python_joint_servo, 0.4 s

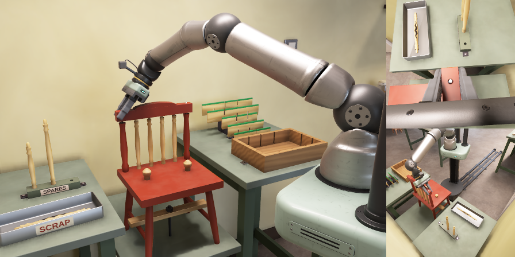R joints -12 61 -28 57 68 69 80, 771 118 257, 22 59 -78, 94 -34 1, 24. Torso joints 585. Base. Camera -215 820 585, 65 -70 -30, -74 -68 -1
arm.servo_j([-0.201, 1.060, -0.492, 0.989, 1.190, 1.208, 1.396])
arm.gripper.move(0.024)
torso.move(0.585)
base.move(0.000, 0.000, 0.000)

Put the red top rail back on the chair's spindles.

arm.servo_j([-0.196, 1.102, -0.481, 0.981, 1.191, 1.185, 1.383])
arm.gripper.move(0.001)
torso.move(0.584)
